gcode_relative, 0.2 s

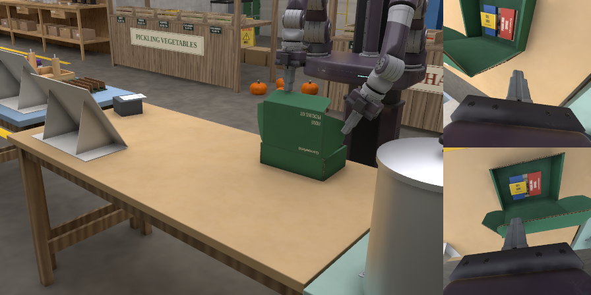R 459 -59 281, 12 4 -99, -3 100 4, 0. L 512 193 198, 12 -44 -89, 0 90 -44, 0. Base. Camera 1780 775 662, -71 -61 -36, -65 76 0

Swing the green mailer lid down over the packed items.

T1 G91 G1 X-3.4 Y-0.5 Z-21.5 A0.0 B0.0 C0.0 S0.5
T2 G91 G1 X-0.5 Y-0.1 Z0.3 A0.0 B0.0 C0.0 S0.5
